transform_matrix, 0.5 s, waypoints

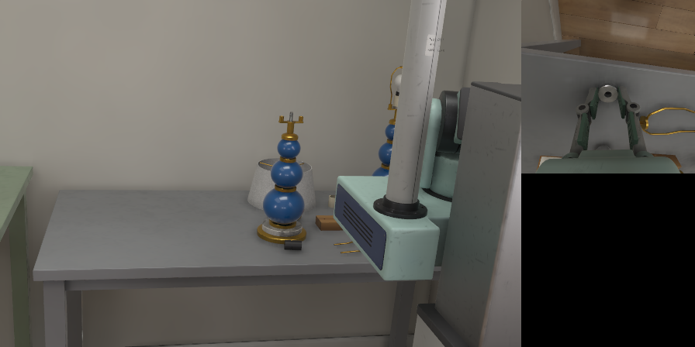R 529 -155 737, 0 0 -100, -18 98 0, 31. Base. Camera -983 609 1412, 94 -20 -29, -18 -98 7
matrix: -0.984 -0.179 -0.002 0.529 -0.179 0.984 0.001 -0.155 0.002 0.001 -1.000 0.737; gripper: 0.031
base: 0.000 0.000 0.000

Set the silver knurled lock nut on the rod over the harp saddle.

matrix: -0.969 -0.244 0.021 0.535 -0.245 0.970 -0.002 -0.145 -0.019 -0.007 -1.000 0.798; gripper: 0.000
